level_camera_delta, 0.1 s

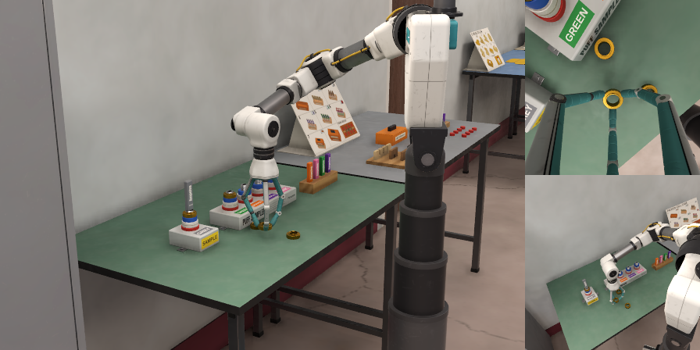R -6 749 1985, 0 100 0, 91 0 -42, 33, tips 0 -23 199, 21 12 199, -19 12 199. Base. Camera 795, 0 29 96, 100 2 0

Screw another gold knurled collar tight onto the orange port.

R492485525500478500485t500515495i480489493m520487492 B500500500
